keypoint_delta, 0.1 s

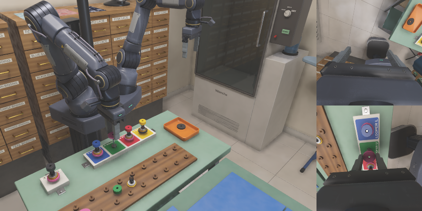R -160 542 721, 0 100 0, -67 0 74, 38. L 161 364 1141, 0 100 0, -54 0 -84, 110. Base. Camera 624, 1 50 86, 100 -1 0

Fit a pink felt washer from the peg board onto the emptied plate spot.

R499505500497499504505500495 L500500500500500500500500500 B500500500
